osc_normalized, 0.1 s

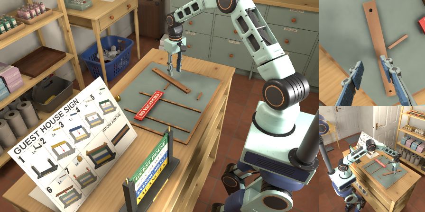R 547 -293 66, -1 0 -100, 39 92 -1, 46. Base. Camera 91 802 860, 34 -67 -66, -90 -44 -1

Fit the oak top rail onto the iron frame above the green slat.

[-0.016, 0.034, -0.006, 0.000, 0.000, 0.000, 0.34, 0.000, 0.000, 0.000]
